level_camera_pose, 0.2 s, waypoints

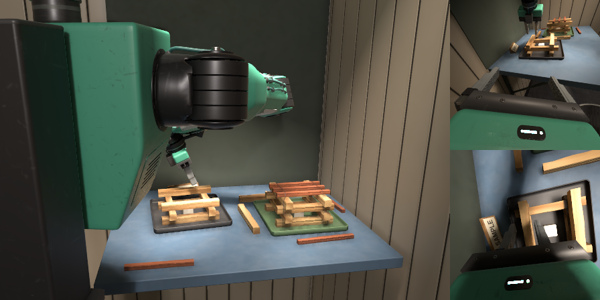R -111 407 1185, 37 91 17, 23 9 -97, 40. L -475 398 1029, 83 24 50, 43 30 -85, 110. Base. Camera 510, 0 25 97, 100 0 0
R472602546537591517523509403040 L381600507583524550543530415110 B500500500

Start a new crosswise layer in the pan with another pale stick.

R486602550539591515523507403040 L381600507583524550543531415110
